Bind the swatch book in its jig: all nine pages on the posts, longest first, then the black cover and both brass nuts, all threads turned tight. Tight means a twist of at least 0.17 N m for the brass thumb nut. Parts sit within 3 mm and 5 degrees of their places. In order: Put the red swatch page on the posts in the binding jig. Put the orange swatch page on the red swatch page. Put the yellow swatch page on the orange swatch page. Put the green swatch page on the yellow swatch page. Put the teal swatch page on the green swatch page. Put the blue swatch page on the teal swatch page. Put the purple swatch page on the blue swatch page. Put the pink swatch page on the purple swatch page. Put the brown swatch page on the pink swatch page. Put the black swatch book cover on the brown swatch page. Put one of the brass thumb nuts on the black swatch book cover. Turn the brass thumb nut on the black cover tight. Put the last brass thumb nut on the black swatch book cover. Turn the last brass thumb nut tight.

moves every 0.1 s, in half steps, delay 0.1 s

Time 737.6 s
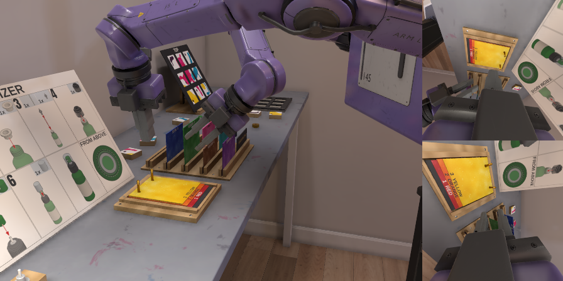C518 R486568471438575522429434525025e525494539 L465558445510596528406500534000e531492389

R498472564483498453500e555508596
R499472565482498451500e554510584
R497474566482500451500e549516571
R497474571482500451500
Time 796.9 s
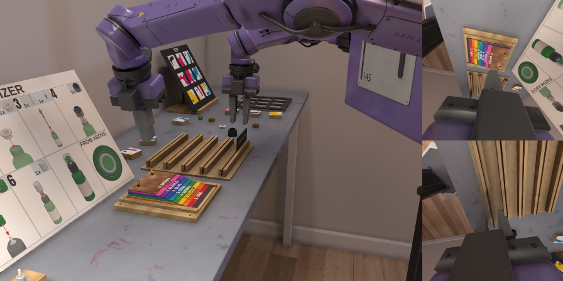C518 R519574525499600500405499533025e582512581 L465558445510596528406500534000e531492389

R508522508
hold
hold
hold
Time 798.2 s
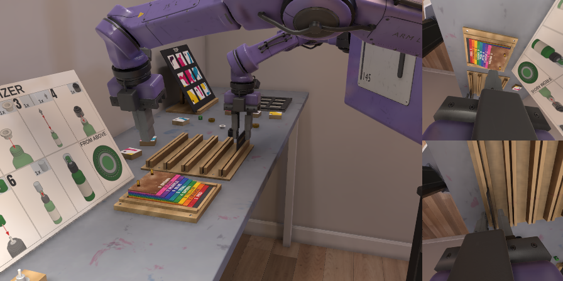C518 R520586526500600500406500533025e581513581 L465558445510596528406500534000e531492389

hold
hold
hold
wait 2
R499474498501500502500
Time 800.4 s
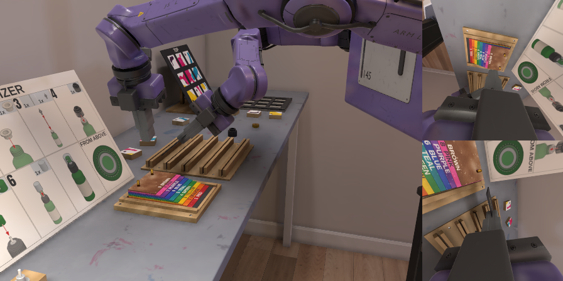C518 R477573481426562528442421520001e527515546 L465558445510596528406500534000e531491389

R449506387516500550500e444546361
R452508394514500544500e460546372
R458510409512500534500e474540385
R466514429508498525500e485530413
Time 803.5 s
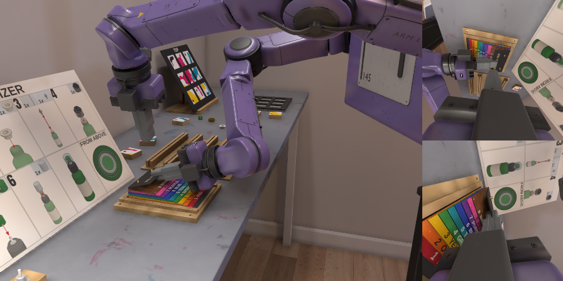C518 R465584458411532533470405510011e519527514 L465558445510596528406500534000e531492389

R500500500
hold
hold
R521492493e502508506 L499492477497506503500
R542484491499500498503e504514509 L497486451492512506522
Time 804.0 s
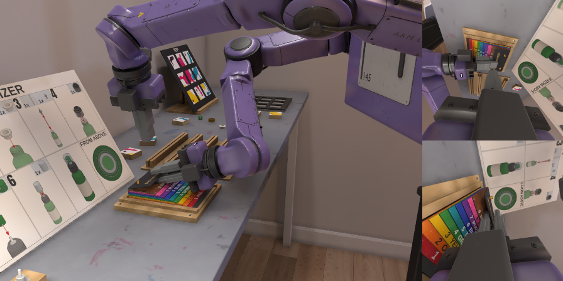C518 R465584458411532532470405511011e519528514 L465558445510596528406500534000e531492389

R557474517497502493500e506508541 L496478417487520510500
R560466555495504489511e509494574 L497474393483524511540
R555468601495510483500e516482606 L495474374480526510520
R548474627494512476517e525470622 L493476364480526510500
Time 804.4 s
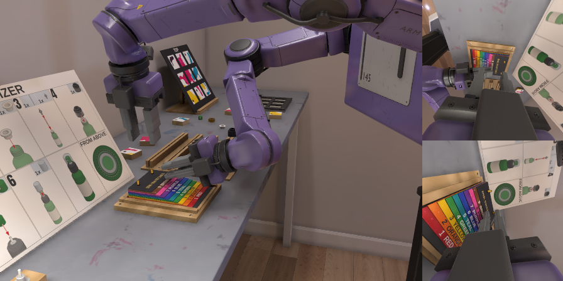C518 R473580461413536533466407512011e520528523 L464555432508598520410498543042e533486381

R545480644497516471500e537468630 L491478359480526510500
R544482647498520468505 L492482356482524510500
R544484648499522466500 L492484356484524509500
R547486649500524463505e567462619 L494488360486522508500e523490434
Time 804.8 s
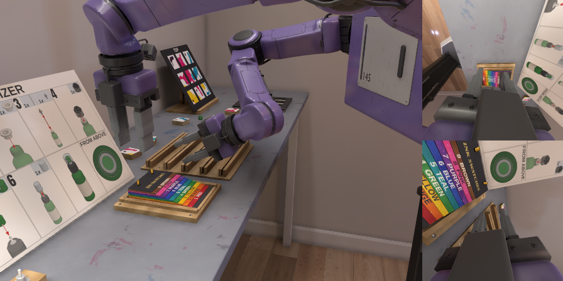C518 R481577483422549538454413517033e526522543 L462552410504599510417498555042e536482370

R550486651501524461500e580464619 L495490372487518505500e521496441
R551488650500522459504e593470615 L495492389487514505500
R552486647498520458500e607470612 L496496417491512504500
R556488646495516457500 L497498441493508503500
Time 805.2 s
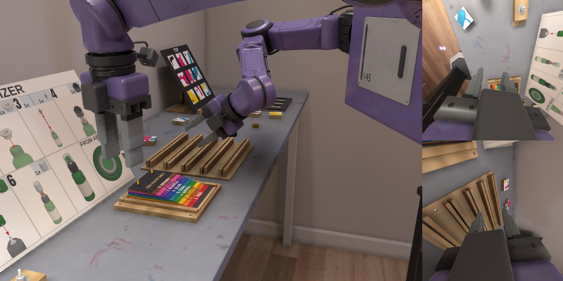C518 R488575506439564547439424524042e540517562 L461550390501600503423499564042e540481361

R560488644493512457500 L499500466
R563490641489508459500
R568490637486504460500
R570492633480500463500
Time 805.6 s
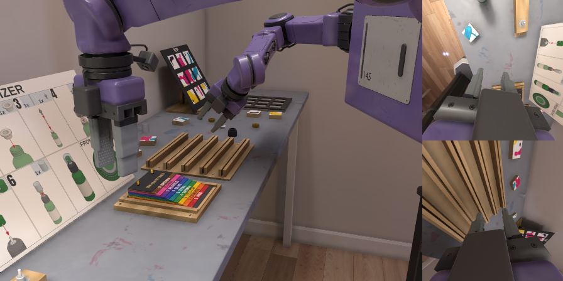C518 R497573528458578547425441531042e562513576 L461550384500600500425500566042e540481360

R575494629475498467500 L500498500
R576494626472496468500
R579496623469494472500
R580498620467494473500
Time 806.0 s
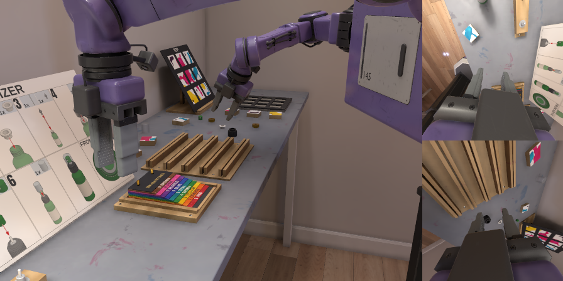C518 R509572549473590535415461536042e592512582 L461550384500600500424500566042e540481360

R582500620466494475500
R584504619467496477500
R584510619467496479500
R583518617470498480500
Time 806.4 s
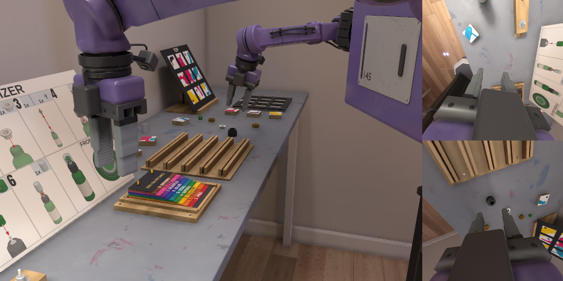C518 R522572568485597517410480539042e613515578 L461550384500600500424500566042e540481360

R579530612474498480500
R573540602480500482500
R557552580487500484500
R540556555491500489500
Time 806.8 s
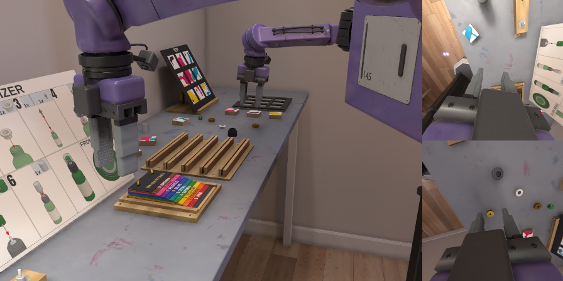C518 R534577585496600503409495540042e620516575 L461550384500600500424500566042e540481360

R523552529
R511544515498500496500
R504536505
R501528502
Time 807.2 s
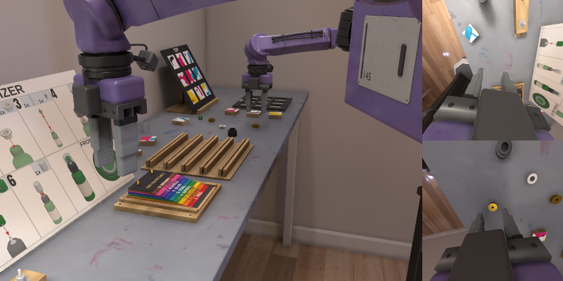C518 R538585590500600499409500540042e619517575 L461550384500600500424500566042e540481360

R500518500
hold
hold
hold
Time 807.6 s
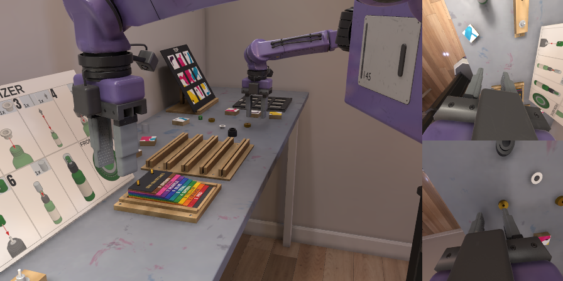C518 R538588591500600500409500541042e619517575 L461550384500600500424500566042e540481360

hold
R494488500500504500500
R486478502500510500500
R476474504502514499500e480502508
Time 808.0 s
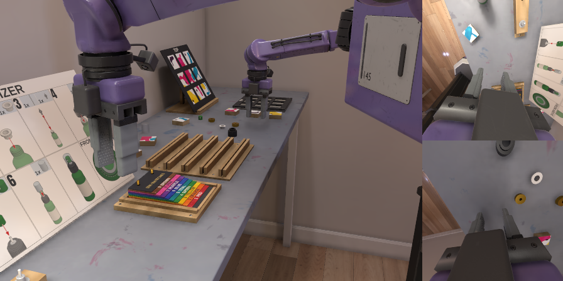C518 R538587591500600500409500541042e619517575 L461550384500600500424500566042e540481360

R472480505502516499500e474500511
R476496504
R486510502500508500500
R494520500
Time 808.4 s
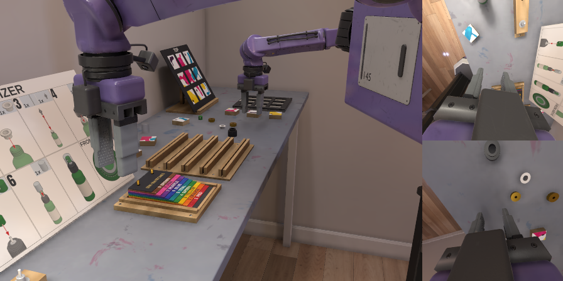C518 R534585591500600500412500548042e615517577 L461550384500600500424500566042e540481360

R498522501
hold
hold
hold
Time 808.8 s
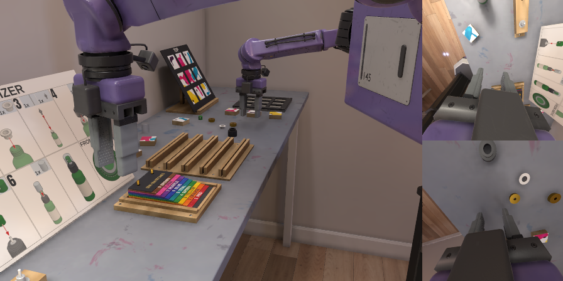C518 R533588591500600500413500549042e614517577 L461550384500600500424500566042e540481360

hold
R500474500
R500446500
R502416499
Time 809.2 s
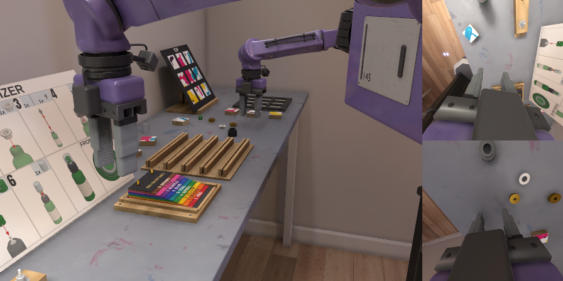C518 R533585592500600500413500549042e615517577 L461550384500600500424500566042e540481360

R502402499
R502408499
R499426498
R499456498
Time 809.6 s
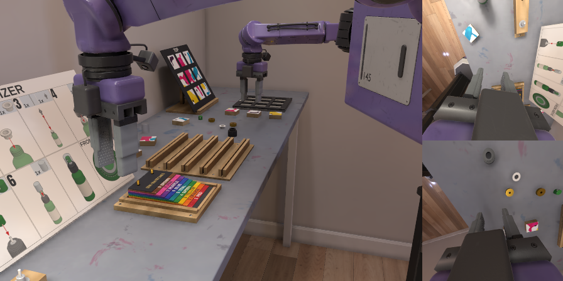C518 R533571591500600500413500549042e616514577 L461550384500600500424500566042e540481360

R500478500
R500492500
hold
hold
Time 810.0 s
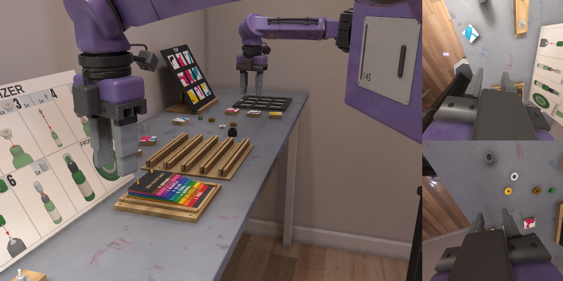C518 R533568591500600500413500549042e616514577 L461550384500600500424500566042e540481360

R500500500
R486502504
R463508509
R438524513
R422550515
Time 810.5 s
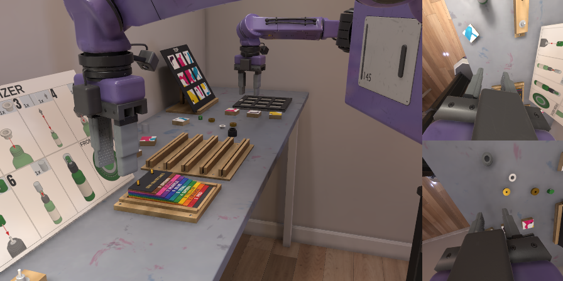C518 R529569592500600500413500549042e612514578 L461550384500600500424500566042e540481360

R426572515
R444582510
R466576507501502502500
R484560504
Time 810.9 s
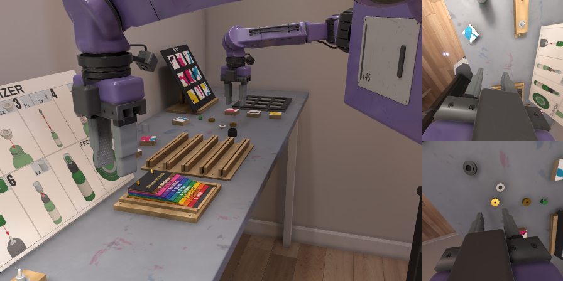C518 R519581594501600500413501549042e601514581 L461550384500600500424500566042e540481360

R494546502
R498534501
R498524501
R500514500
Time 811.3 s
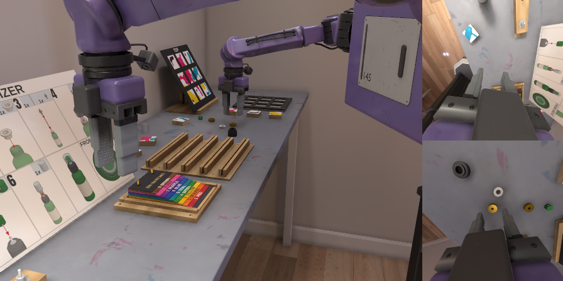C518 R518587595500600500413500550042e599514581 L461550384500600500424500566042e540481360

R500506500
hold
hold
R500518500
R502534499
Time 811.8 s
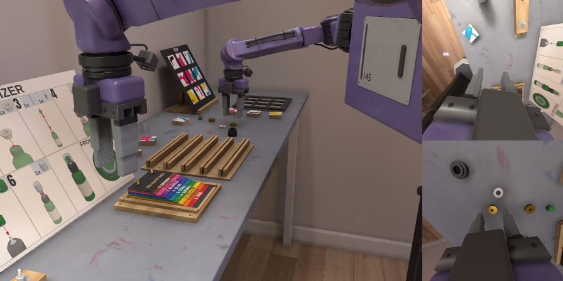C518 R518588595500600500413500550042e599514581 L461550384500600500424500566042e540481360

R502550499
R502550499
R500536500
R500520500
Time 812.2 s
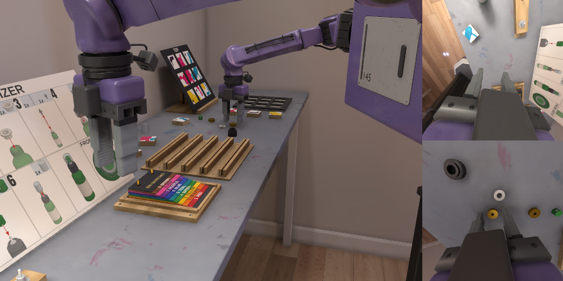C518 R518595595500600500413500550042e597515581 L461550384500600500424500566042e540481360

hold
R502502499500500500460
R502500499500500500460
R500500500500500500460
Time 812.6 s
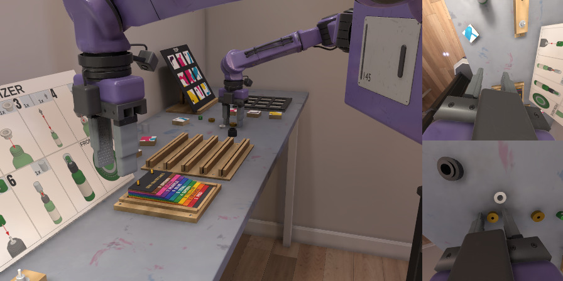C518 R518597595500600500413500550026e597515581 L461550384500600500424500566042e540481360

hold
hold
hold
R498476496
R495452489500498500500
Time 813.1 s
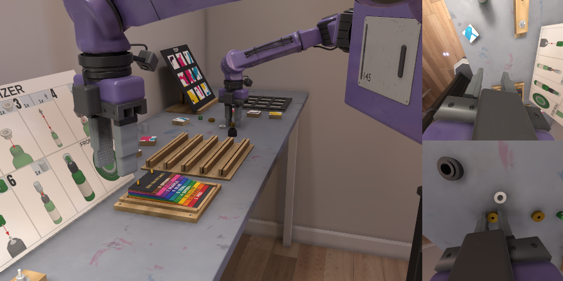C518 R518597594500600500413500550024e597515581 L461550384500600500424500566042e540481360

R487424469500496500500
R477410445500494500500
R464410418500492500500
R455418397499492498500
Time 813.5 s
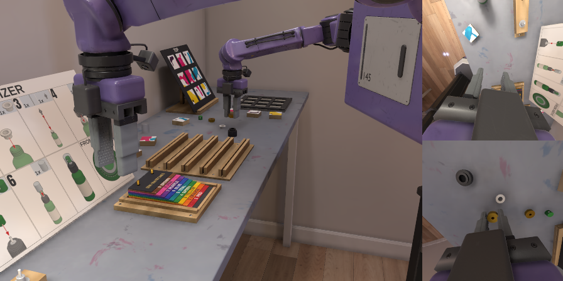C518 R515584588499600500412499548024e598514581 L461550384500600500424500566042e540481360

R448434385499490498500
R445446378499490498500
R443458372500490500500
R443466368500490500500
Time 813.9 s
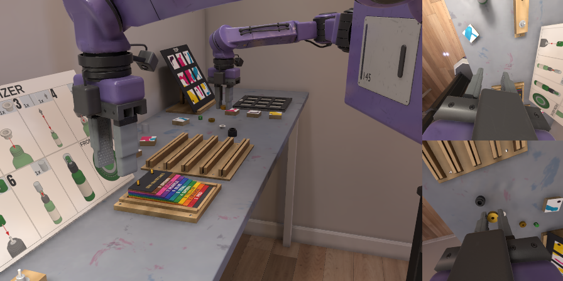C518 R507574569500600500410500543024e589513582 L461550384500600500424500566042e540481360

R442474366500488500500
R441480364498488501500
R441484364498488501500
R441488364498488501500
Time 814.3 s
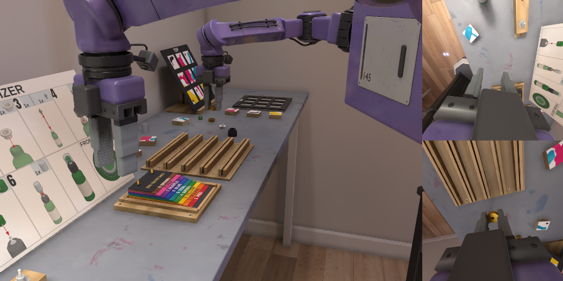C518 R497571548500600500407500537024e575511580 L461550384500600500424500566042e540481360

R441490364500488500500
R441492364500486500500
R440494365500488500500
R441496364498488501500e390494439
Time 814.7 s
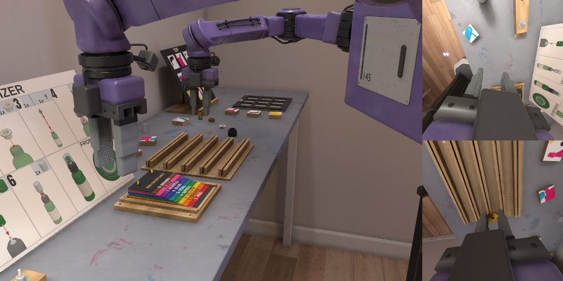C518 R488569527501600501405500531024e557509574 L461550384500600500424500566042e540481360

R441498364499488503500
R441498364499488503500
R440500365499488503500
R440500365500488500500
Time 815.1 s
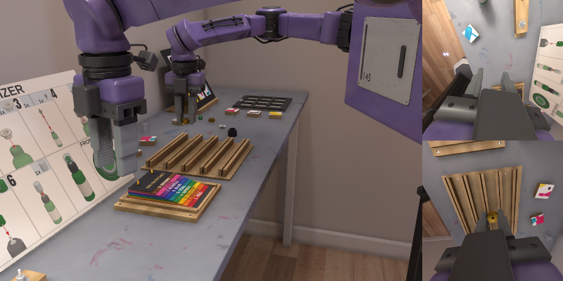C518 R479569505500600500403500524024e540507562 L461550384500600500424500566042e540481360

R440502365500490500500e411500394
R440502367498490501500
R446504375499492503500
R451506386499492503500
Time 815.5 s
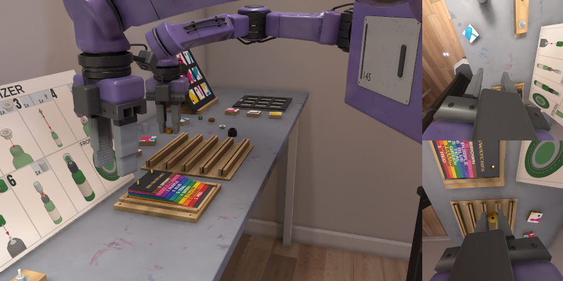C518 R469570484501600501402501519024e526507545 L461550384500600500424500566042e540481360

R459506407
R467508427e469510426
R476508447498498501500e480512446
R482508462e485514459
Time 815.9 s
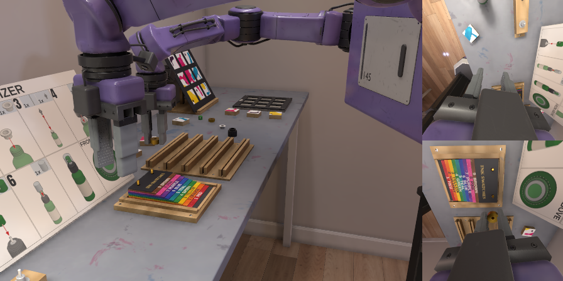C518 R464571471500600501401500517024e521508532 L461550384500600500424500566042e540481360

R487510475
R491512484
R496514491
R498512496
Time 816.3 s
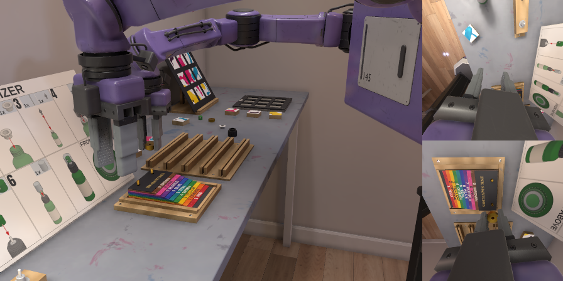C518 R462573467500600500401500516024e519509528 L461550384500600500424500566042e540481360

R500512500
R501510502
R501508502
R500504500
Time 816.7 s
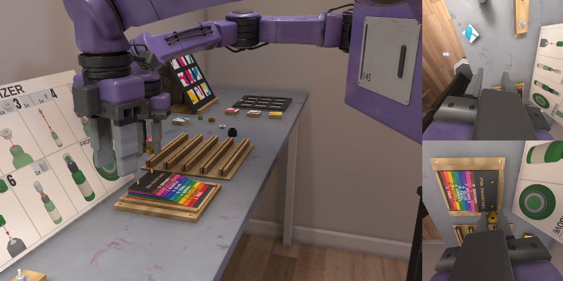C518 R462575467500600500401500516024e519510528 L461550384500600500424500566042e540481360

hold
hold
R500500500
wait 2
R500502500
R500506500
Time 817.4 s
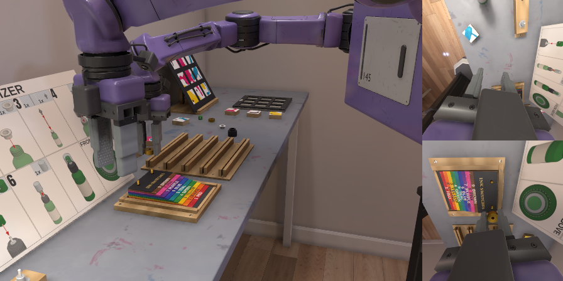C518 R462575467500600500401500516024e519510528 L461550384500600500424500566042e540481360

R503510501
R503514501
R503514501
R503516501
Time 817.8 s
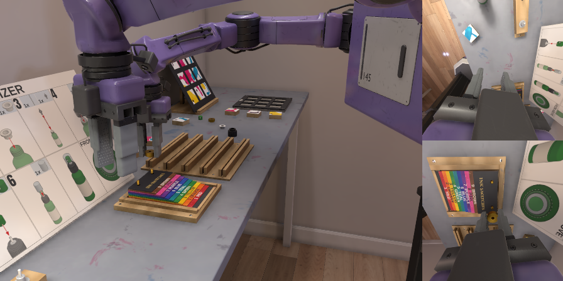C518 R462577467500600500401500516024e519511528 L461550384500600500424500566042e540481360

R502516499
R502516499
R500516500
R500514500
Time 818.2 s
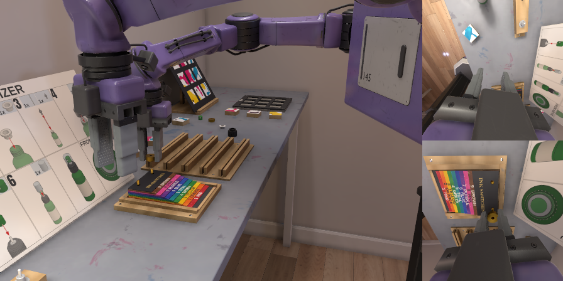C518 R462579467500600500401500516024e519512528 L461550384500600500424500566042e540481360

R500514500
R500514500
R500516500
R501516502
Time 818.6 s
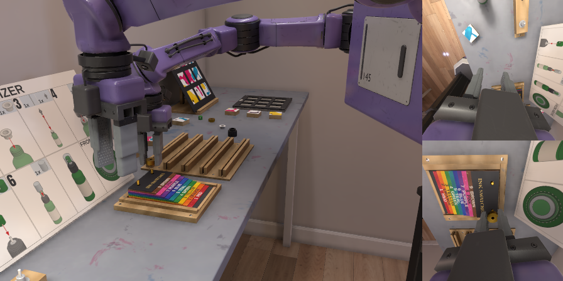C518 R462582467500600500401500516024e519513527 L461550384500600500424500566042e540481360

R501516502
R500514500
R500514500e499516498
R502516499
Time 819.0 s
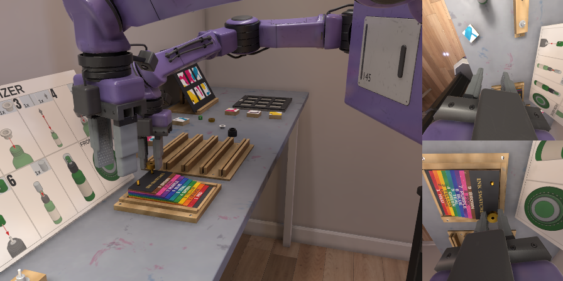C518 R462584467500600500401500516024e519514527 L461550384500600500424500566042e540481360

R502514499
R500508500
hold
hold
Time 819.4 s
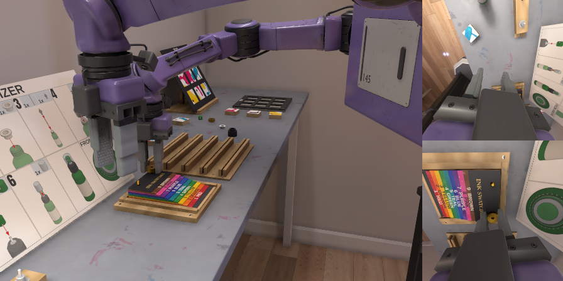C518 R462586467500600500401500516024e519516527 L461550384500600500424500566042e540482360

hold
R500500500500540500500
R500500500500580500500
R502500499500614500500e498478496
R502502499500628500500
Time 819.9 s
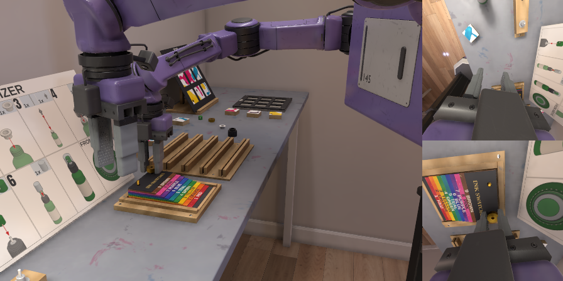C518 R462586467500600500408500539024e519514527 L461550384500600500424500566042e540482360

R501502497500632500500e497482493
R501500497500634500500
R501500497499634498500e495482489
R501500497499634498500
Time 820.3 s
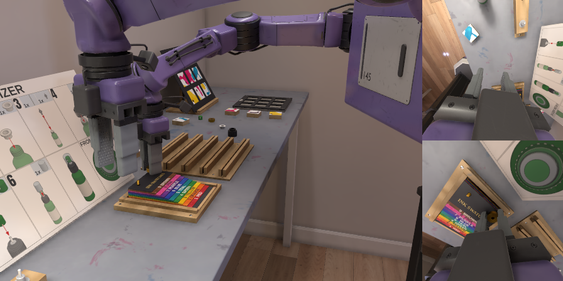C518 R462586467500600500456500590024e519510526 L461550384500600500425500566042e540481360

R501500497499632498500e498478490
R501500497499632498500
R501500497499632498500e498482490
R499500498499634498500
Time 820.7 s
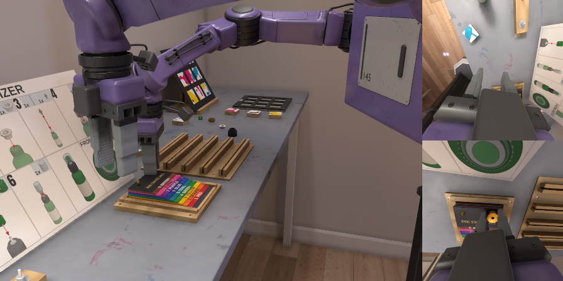C518 R462586467500600500526500596024e519506524 L461550384500600500424500566042e540481360

R499500498499634498500
R499500498500634500500e499478487
R499500498500634500500
R499500498500620500510
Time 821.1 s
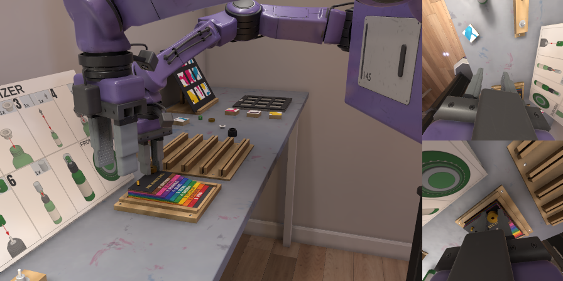C518 R462586467500600500584500554024e518503522 L461550384500600500424500566042e540481360

R499500498500548500503e500492494 L500500500
R500500500500462500500
R501500502500394500505e498526512
R502500504500362500500
